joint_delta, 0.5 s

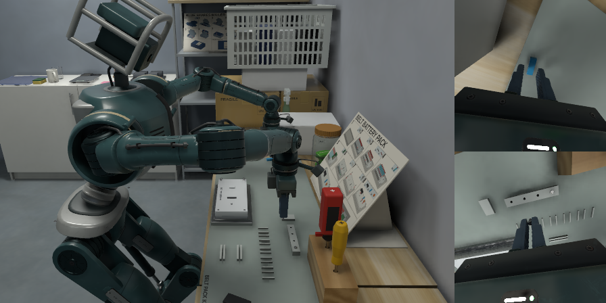R joints 105 30 -112 97 -79 75 -117, 472 -122 99, 1 -1 -100, 0 -100 1, 8. L joints 100 64 -116 84 96 -73 30, 481 433 43, 0 0 -100, 22 -98 0, 24. Torso joints 294. Base. Camera 355 -1007 643, -4 92 -38, 100 3 -1

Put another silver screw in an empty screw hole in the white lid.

R520415508635493464712497 L499500500500500501500500
